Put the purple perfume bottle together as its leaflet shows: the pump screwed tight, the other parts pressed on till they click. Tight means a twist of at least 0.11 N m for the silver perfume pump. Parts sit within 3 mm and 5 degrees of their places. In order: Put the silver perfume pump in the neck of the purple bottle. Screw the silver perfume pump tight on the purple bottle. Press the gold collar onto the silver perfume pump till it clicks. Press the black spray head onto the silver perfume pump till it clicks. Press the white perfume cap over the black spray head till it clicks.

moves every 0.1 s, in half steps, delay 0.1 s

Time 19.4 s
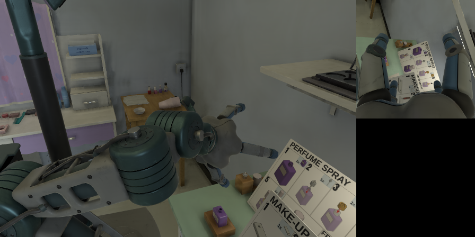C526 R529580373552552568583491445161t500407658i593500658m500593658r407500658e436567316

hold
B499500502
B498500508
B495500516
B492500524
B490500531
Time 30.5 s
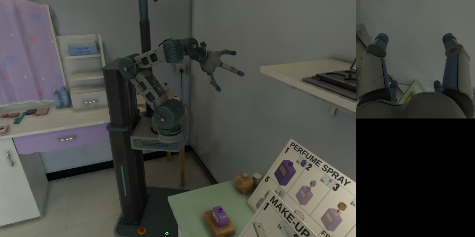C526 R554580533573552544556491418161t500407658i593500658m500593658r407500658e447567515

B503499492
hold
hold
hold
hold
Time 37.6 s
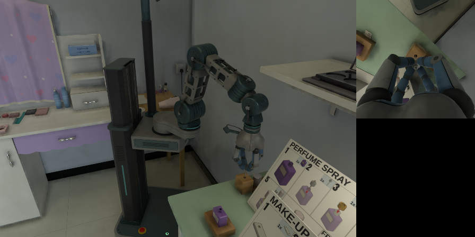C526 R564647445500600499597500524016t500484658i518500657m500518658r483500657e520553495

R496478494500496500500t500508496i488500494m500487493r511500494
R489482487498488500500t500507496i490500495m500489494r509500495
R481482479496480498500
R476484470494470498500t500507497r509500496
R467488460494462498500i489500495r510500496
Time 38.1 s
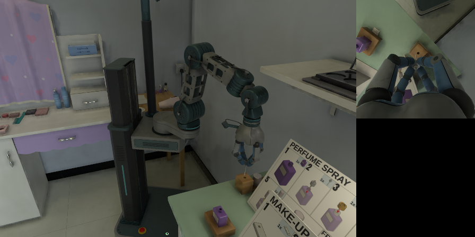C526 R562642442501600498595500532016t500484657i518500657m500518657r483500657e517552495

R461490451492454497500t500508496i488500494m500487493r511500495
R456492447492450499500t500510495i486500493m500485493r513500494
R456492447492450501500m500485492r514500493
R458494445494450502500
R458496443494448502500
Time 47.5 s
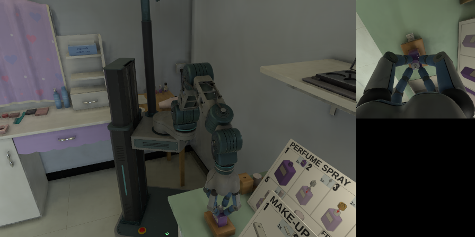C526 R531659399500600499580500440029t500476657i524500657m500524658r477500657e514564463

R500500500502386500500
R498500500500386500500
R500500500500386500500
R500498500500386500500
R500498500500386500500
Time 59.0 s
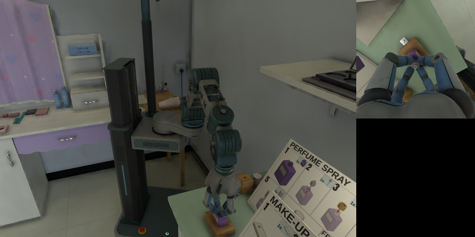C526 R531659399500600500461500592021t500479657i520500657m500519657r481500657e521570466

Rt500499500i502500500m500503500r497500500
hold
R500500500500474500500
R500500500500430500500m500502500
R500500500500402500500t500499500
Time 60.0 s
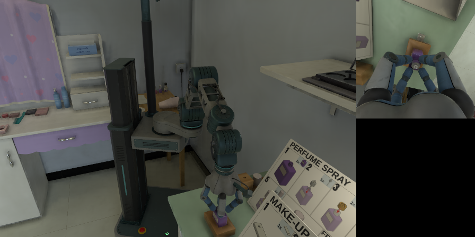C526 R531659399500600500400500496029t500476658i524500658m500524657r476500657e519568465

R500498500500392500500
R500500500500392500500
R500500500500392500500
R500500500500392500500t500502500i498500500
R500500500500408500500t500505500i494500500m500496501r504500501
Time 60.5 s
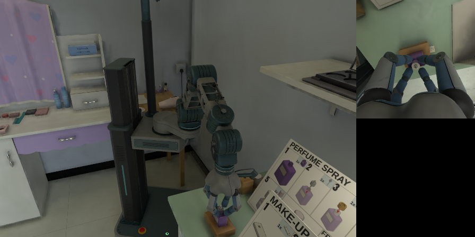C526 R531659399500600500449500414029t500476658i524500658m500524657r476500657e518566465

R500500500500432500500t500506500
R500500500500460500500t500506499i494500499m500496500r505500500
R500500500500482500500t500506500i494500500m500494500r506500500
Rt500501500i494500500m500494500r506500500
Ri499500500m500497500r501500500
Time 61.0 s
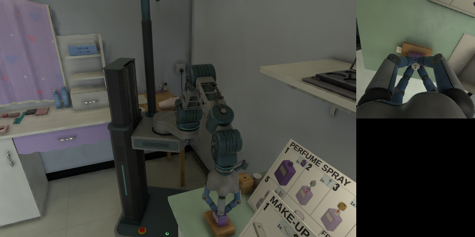C526 R531659399500600500481500402018t500482658i518500659m500519658r481500659e517566464

R500500500t500505497i493500496m500494497r507500496
Rt500509495i487500492m500489493r513500492
Rt500512494i483500490m500485491r517500490
R500500500500510500500t500513493i481500489m500482489r519500489
R500498500500548500500t500514493i478500488m500479489r522500488
R500498500500588500500i478500487m500479488
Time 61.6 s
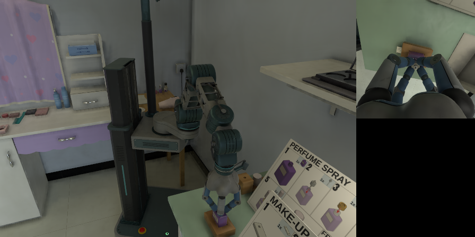C526 R531659399500600500474500403015t500484657i517500657m500518657r482500657e517566465

R500500500500606500500t500514493r522500487
R500500500500610500500
R500500500500610500500
R500500500500610500500
R500498502500610500500
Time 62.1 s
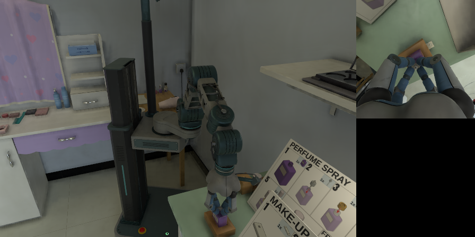C526 R531659399500600500406500466015t500484657i516500657m500518657r483500657e519568465

R500498502500606500500
R500500500500592500500
R500500500500578500500
R500500500500566500500
R500500500500556500500
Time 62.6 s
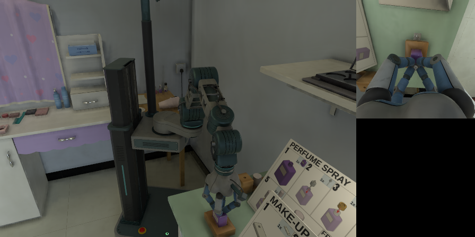C526 R531660399500600500412500547015t500484657i516500657m500518657r483500657e520569466

R500500500500552500500
R500500502500544500500m500477487r523500487
R500500500500526500500
R500500502500510500500
hold
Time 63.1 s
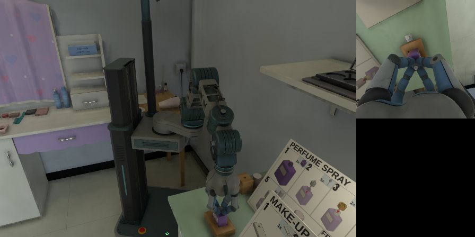C526 R531659399500600500433500575015t500485656i516500657m500518657r483500657e520569466

hold
Rt500509496i484500492m500484492r516500492
Rt500503499i495500498m500495498r505500498
Rt500499500i501500500m500501500r499500500
R500500502t500497500i503500500m500503500r497500500
Rt500494500i506500500m500505500r495500500
Rt500490500i509500500m500509500r491500500
Rt500491500i509500500m500506500r493500500
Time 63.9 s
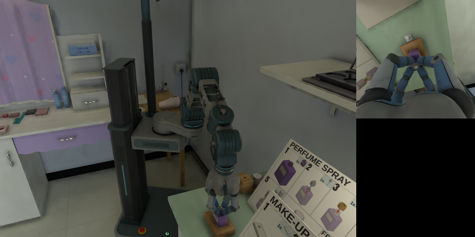C526 R531659400500600500434500575024t500480657i521500658m500522658r479500657e520569466

Rt500495500i505500500r496500500
hold
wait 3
R500494500t500499501i501500500m500501500r499500500
R500480500
R502466504498500500500t500499500
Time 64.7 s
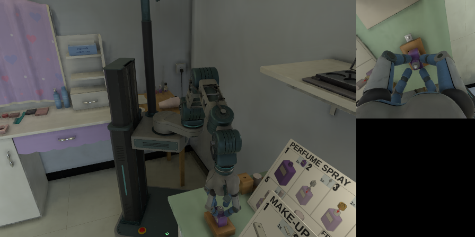C526 R531659400500600500434500575036t500472657i528500658m500528658r473500658e520569467

R514462523494494498500
R527466546488486497500
R543474567482478495500
R552482581478474496500
R556490586478472496500
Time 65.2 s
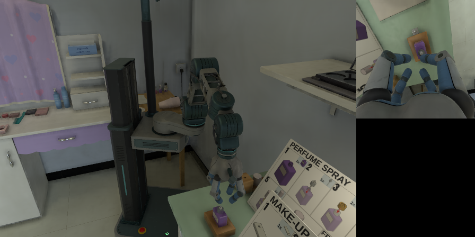C526 R538650410504599490426510566037t500472657i528500658m500528658r472500658e523559486

R556496586478474498500
R558502584482474499500
R560504584484474499500
R560506584486472499500
R560506582490472501500
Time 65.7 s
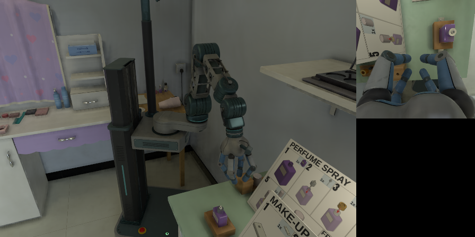C526 R552650430510596475414521546038t500472657i528500658m500528658r472500658e526554507

R564508580494472502500
R565510578498472504500
R567510578502472506500
R569510573507470508500
R575512567513470509500
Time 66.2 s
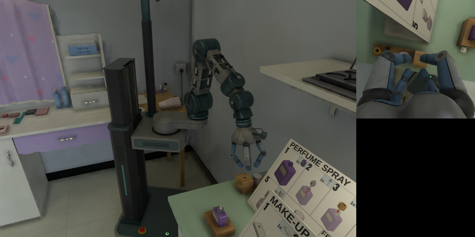C526 R570652453515595474404520519038t500472657i528500658m500528658r472500658e529552522

R580514559517470513500
R583516540519470515500
R580520523521472517500
R568522503519478517500
R554520494515484513500
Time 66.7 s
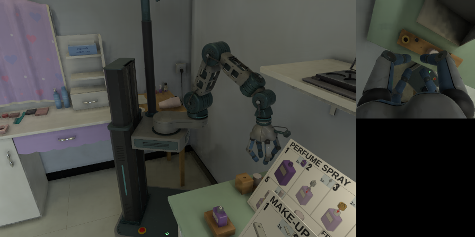C526 R591657465506600492400506495038t500472657i528500658m500528658r472500658e543558513

R536516494511490509500
R520512495506494506500
R510506497
hold
hold
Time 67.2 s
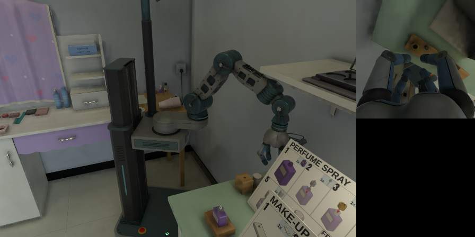C526 R597660464499600500401499488038t500472657i528500658m500528658r472500658e550563507

hold
R500500498
R509504491502500500500
R519508485
R527520478
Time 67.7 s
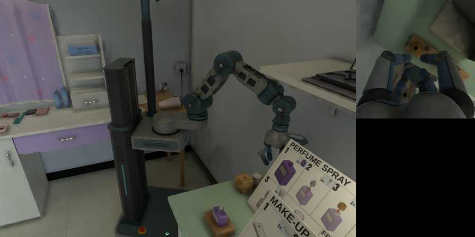C526 R600661462500600500401500488038t500472657i528500658m500528658r472500658e551564505

R526528476500500498500
R521540483
R511546489
R506542496
R502534500
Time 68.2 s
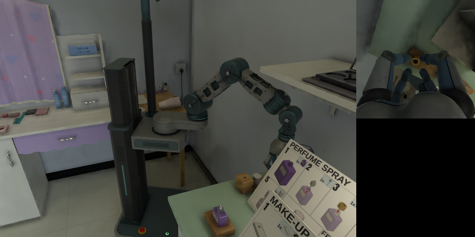C526 R604671458500600500401500488038t500472657i528500658m500528658r472500658e556570499

R500524500
R500514500
hold
hold
hold
Rt500504500i495500500m500495500r505500500
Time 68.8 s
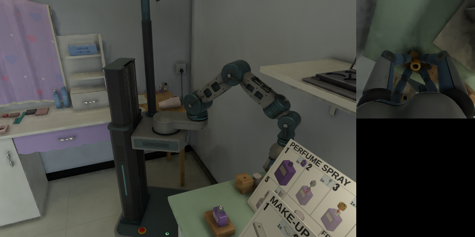C526 R604674459500600500401500488038t500472657i528500658m500528658r472500658e557571499

hold
Rt500504500i495500500m500495500r505500500
Rt500504500i495500500m500495500r505500500
Rt500504500i495500500m500495500r505500500
Rt500504500i495500500m500495500r505500500
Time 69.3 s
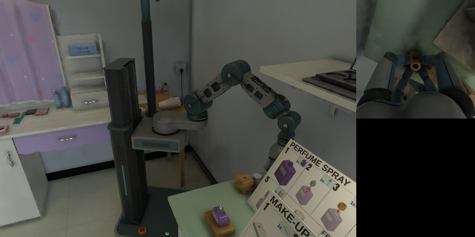C526 R604674459500600500401500488025t500478657i522500658m500522658r479500658e557571499

Rt500504500i497500500m500499500r501500500
Rt500501500i498500499m500498499r502500499
Rt500505497i490500495m500490495r511500495
Rt500510494i481500490m500481490r519500490
Rt500514492i476500486m500475486r525500486
Ri477500487m500476487
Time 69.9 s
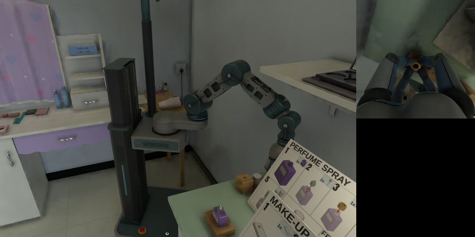C526 R604674459500600500401500488020t500481656i519500657m500520657r481500657e557571499

Rt500512494r523500487
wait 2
R500492500
R500482500
R500466500
R500454500
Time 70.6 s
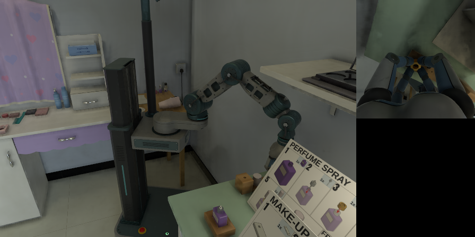C526 R604673459500600500401500488019t500481656i519500657m500519657r481500657e557571499

R500438500
R498430502
R487432515496500496500
R472440526487500493500
R445442518481498489500
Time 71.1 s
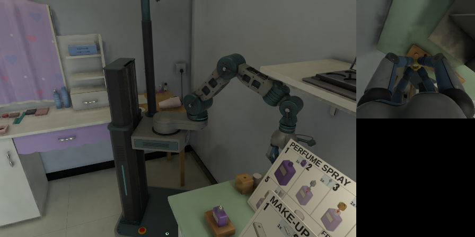C526 R602656460503600498401502488019t500481656i519500657m500519657r481500657e549562508

R422446497477498486500
R408458472477500486500
R407468456479500489500
R412476444484500495500
R415482436488502499500
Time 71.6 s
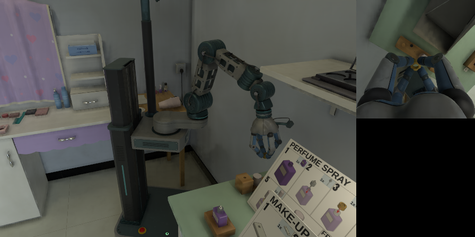C526 R582644455515596478402512485019t500481656i519500657m500519657r481500657e530552521

R419488429492502501500
R423490425496502504500
R424492421502502506500
R426494419507502508500
R428496417509502509500
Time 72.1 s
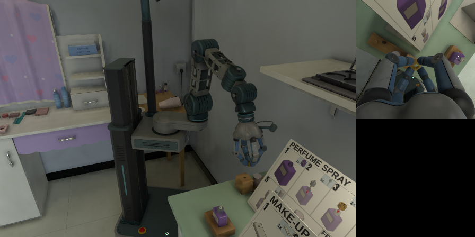C526 R561641435512596475401509487019t500481656i519500657m500519657r481500657e525552511

R432496416511502509500
R432498414515502509500
R432500414519502509500
R436504418519502509500
R441506426519502507500
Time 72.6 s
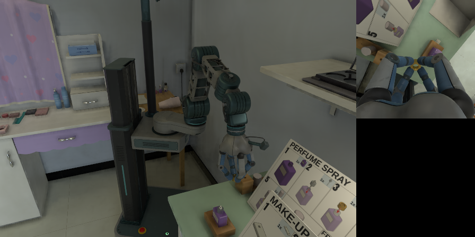C526 R542640413504599488401502489019t500481656i519500657m500519657r481500657e522558486

R450508439514500505500
R461510451512500503500
R476510466508500501500
R485508479506502502500
R491504491
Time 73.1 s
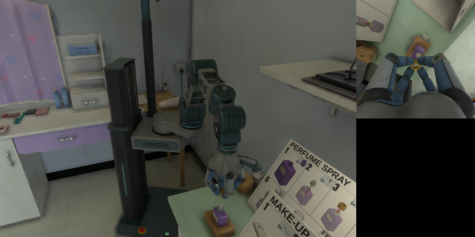C526 R532643400500600500401500489019t500481656i519500657m500519657r481500657e519564470

R498500496500500500500
R500500500
hold
hold
R502512500
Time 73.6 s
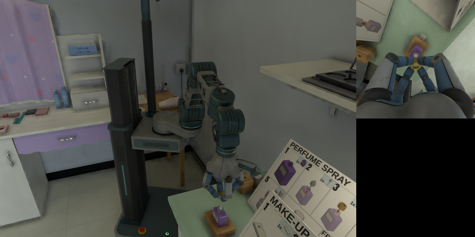C526 R531643399500600500401500490019t500481656i519500657m500519657r481500657e519565469

R502526500498500502500t500511495i477501488r523501487
R500538502
R500542502
R500540500500500502500i477501488r523501487
R500532500i477501487r523501487
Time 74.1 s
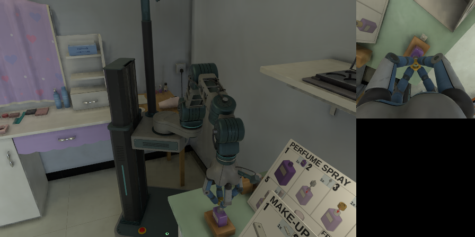C526 R531651400499600500401499490019t500481656i519500657m500519657r481500657e520566468

R502524500
R500518500
R500516500
R500516502
R500514500
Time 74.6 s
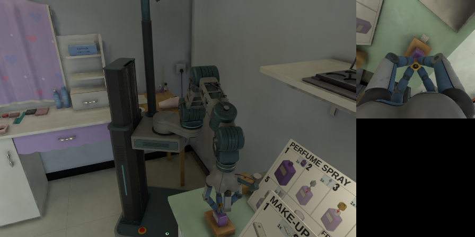C526 R531657399498600500401498490019t500481656i519500657m500519657r481500657e520568467

R500512500
R500510500
R500508500
R500508500
R500508500
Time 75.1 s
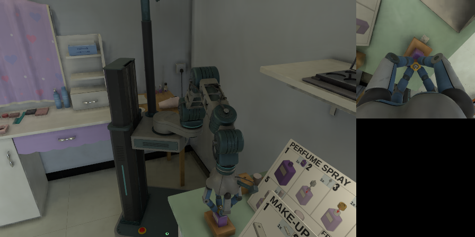C526 R531659399498600500401498490019t500481656i519500657m500519657r481500657e521568466

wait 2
Rt500506497i488501494m500488494r512501494
R500504502t500499500i499500500m500499500r499500500
R500500500t500498500i502500500m500502500r498500500
R500496500t500496500i504500500m500504500r496500500
R500482500t500492500i509500499m500509499r491500499
R500468500t500491501i510500500m500509500r491500500
R500464502t500495501i506500500m500506500r494500500
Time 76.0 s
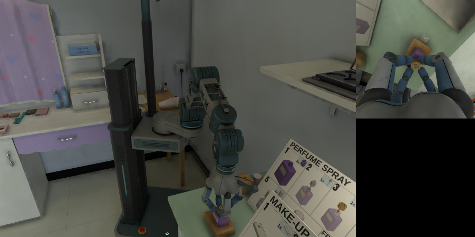C526 R531657399498600500401498490032t500474656i525500657m500525657r475500657e520567467

R502468500
R502480500
R500492500
Rt500499500
hold
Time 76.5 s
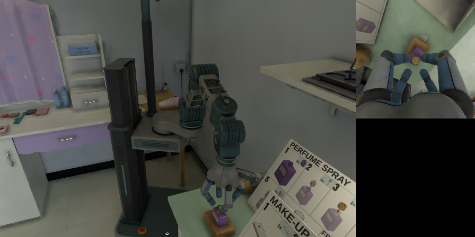C526 R531652399498600500401498490040t500470657i530500658m500529657r471500657e520566468

hold
Rt500497501i505500502m500503501r495500502
Rt500482505i521500505m500519505r478500505
Rt500461506i564500499m500542506r446500503
Rt500446501i575500489m500554501r420500487
Rt500457496i567500482m500549495r433500483
Rt500472494i539500482r458500482
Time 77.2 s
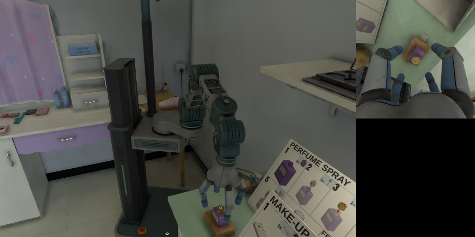C526 R531652399498600500401498490128t500425663i591500658m500572663r411500659e520566468

Rt500488496i519500488r484500490
Ri511500491m500505498r486500489
Ri507500494
R503498510498498498500t500511500i506500495m500488500
R508496526496492498500t500512500
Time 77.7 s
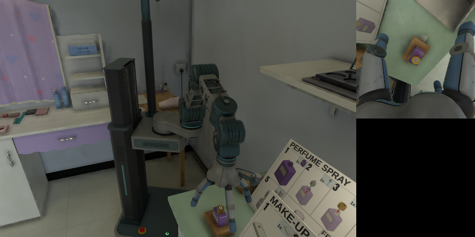C526 R531652400498600500401498489161t500407658i621500641m500593657r378500640e520566469

R513492545492486497500t500511500m500488500
R518492561488482497500t500510499m500489499
R523490577484478497500t500510500m500489500
R528490592482472497500t500511500m500489500
R531492600482470497500t500511500m500488500
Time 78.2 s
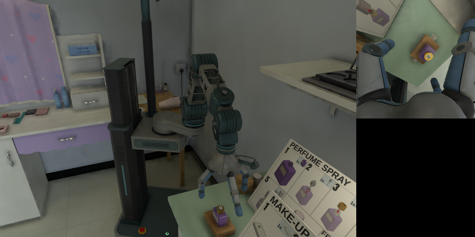C526 R536650414502599489403499474129t500426658i624500638m500574658r376500638e521556490

R533494602482470497500t500511500m500488500
R535496600482470499500t500511500m500489500
R537498600484468501500t500511500m500488500
R539498600488468501500t500511500m500488500
R543500597492466503500t500512500m500488500
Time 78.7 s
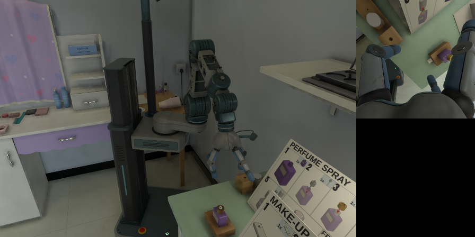C526 R545648440509596474415494448096t500443658i624500638m500558658r376500638e521551521

R550502591494466504500t500512500m500488500
R562506580498464506500t500513500m500488500
R576510559504464506500t500513500m500488500
R590514532509466507500t500513500m500487500
R601518507511468509500t500513500m500487500
